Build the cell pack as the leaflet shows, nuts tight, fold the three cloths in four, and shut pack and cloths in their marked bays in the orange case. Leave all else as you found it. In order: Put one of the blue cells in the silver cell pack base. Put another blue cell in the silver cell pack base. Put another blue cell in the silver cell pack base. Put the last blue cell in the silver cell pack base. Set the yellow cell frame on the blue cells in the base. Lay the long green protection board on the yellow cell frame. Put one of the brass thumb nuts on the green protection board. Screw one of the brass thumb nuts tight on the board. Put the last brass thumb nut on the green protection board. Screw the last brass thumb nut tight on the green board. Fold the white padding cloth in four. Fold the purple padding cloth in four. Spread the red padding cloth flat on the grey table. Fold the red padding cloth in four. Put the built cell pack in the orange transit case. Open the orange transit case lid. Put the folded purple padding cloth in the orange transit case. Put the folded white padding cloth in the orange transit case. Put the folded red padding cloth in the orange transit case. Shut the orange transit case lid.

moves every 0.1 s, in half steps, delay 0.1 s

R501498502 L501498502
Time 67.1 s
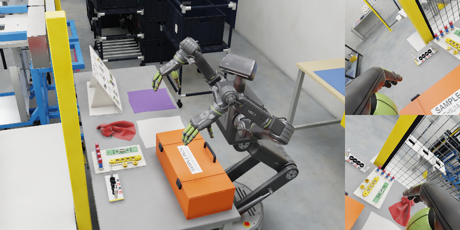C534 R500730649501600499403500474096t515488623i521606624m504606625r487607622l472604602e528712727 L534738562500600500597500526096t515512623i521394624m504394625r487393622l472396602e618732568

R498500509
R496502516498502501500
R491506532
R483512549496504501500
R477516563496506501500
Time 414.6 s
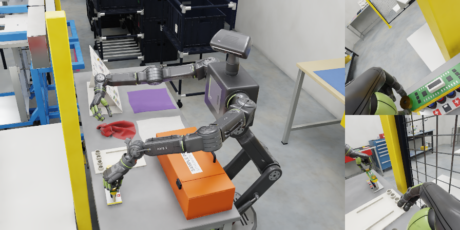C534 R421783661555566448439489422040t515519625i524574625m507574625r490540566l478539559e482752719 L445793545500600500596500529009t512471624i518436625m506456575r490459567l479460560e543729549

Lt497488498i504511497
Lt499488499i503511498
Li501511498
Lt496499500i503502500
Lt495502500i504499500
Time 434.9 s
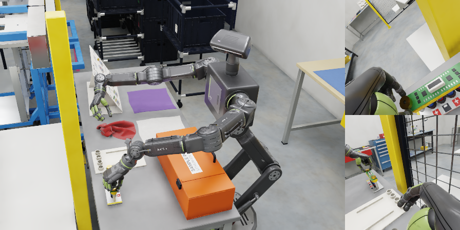C534 R421783661555566448439489422040t515519625i524574625m507574625r490540566l478539559e482752719 L445794545500600500596500529012t514472624i516435625m507456573r490459565l479460559e543729549

hold
Lt498491498i502508498
Lt497490498i503509498
Lt496489498i505509498
Lt495488498i505510498
Lt496487498i505511497
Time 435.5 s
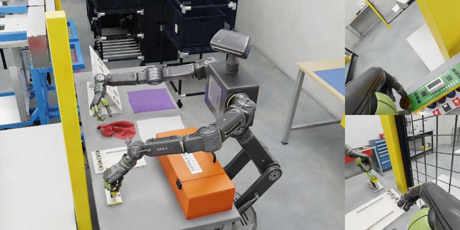C534 R421783661555566448439489422040t515519625i524574625m507574625r490540566l478539559e482752719 L445794546500600500596500529009t511471624i519437625m507456573r490459565l479460559e543729549

Lt497487498i503511497
Lt498487498i501511497
Lt495496499i503504499
Lt495500500i504502500
Lt495503500i505500500
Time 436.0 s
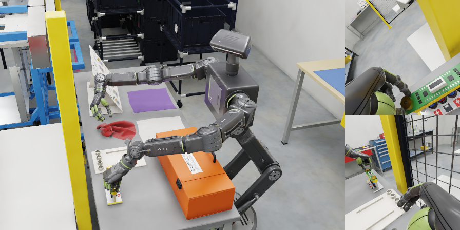C534 R421783661555566448439489421040t515519625i524574625m507574625r490540566l478539559e482752719 L445794545500600500596500529001t502464624i527439626m507456573r490459565l479460559e543729549

Lt498504500i502498500
Lt504506500i496495499
Lt511508500i489493499
Lt514507500i486494500
Lt511503500i489498500
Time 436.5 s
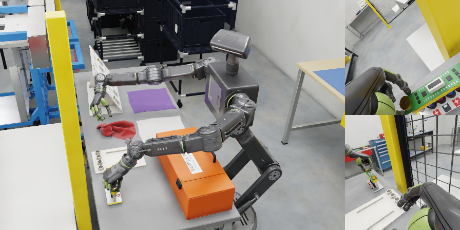C534 R421783661555566448439489422040t515519625i524574625m507574625r490540566l478539559e482752719 L445794546500600500596500528010t503471624i526434625m507456573r490459565l479460559e543729549

Lt506497499i494504499
Lt503491499i499509499
Lt502489498i501511498
Lt499490498i501509499
Li502508498
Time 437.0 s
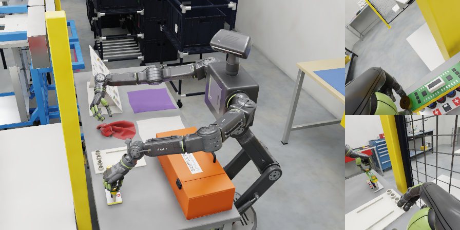C534 R421783661555566448439489421040t515519625i524574625m507574625r490540566l478539559e482752719 L445794545500600500596500529010t514472624i516437625m507456573r490459565l479460559e543729549

Lt498490498i503508498
Lt497489498i504508498
Lt496488498i505509498
Lt496487498i504510498
Lt497488498i504511497
Lt498488498i502511497
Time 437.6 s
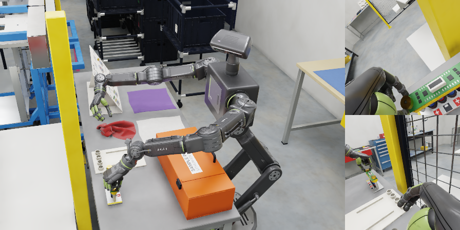C534 R421783661555566448439489421040t515519625i524574625m507574625r490540566l478539559e482752719 L445794545500600500596500529006t507468624i522438626m507456573r490459565l479460559e543729549

Li501511497
Lt501492499i500508498
Lt498497500i502504499
Lt495503501i504499500
Lt496504500i503498500
